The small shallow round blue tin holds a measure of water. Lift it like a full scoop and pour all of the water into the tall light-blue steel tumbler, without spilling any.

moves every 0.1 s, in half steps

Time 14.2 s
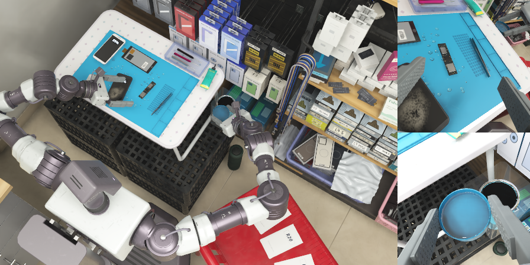C568 R512938449453562563580500560064e548870343 L425909457580556522533489406104e310878423

R526502533501490502500
R530508540500486500500
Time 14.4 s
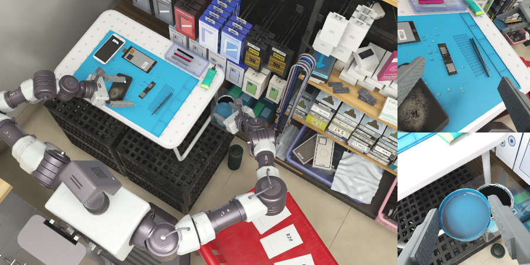C568 R514938453450561561578501563064e547870347 L425909457580556522533489406104e310878423

R534514542500486500500
R534516542500486497500
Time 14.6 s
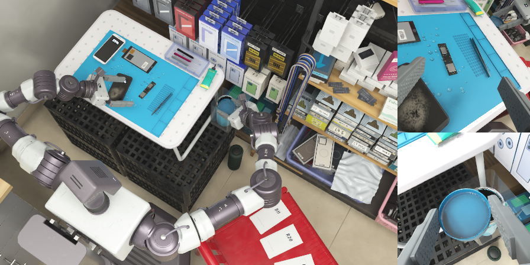C568 R517940457447561558574500567064e544871353 L426909457580556522533489406104e310878423

R529518536497490497500
R523518528495492494500
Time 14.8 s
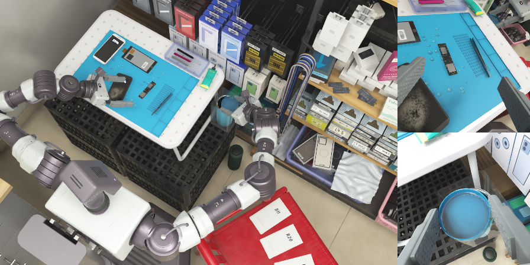C568 R520942460446563556572500570064e540872359 L426909457580556522533489406104e310878423

R515524519493494488500
R512526511490494485500
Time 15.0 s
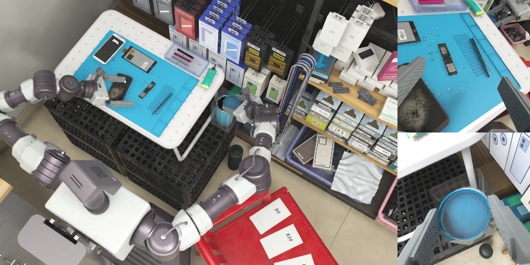C568 R521944462447566553570499571064e536872364 L425909457580556522533489406104e310878423

R505530503490494485500
R504526499490496485500
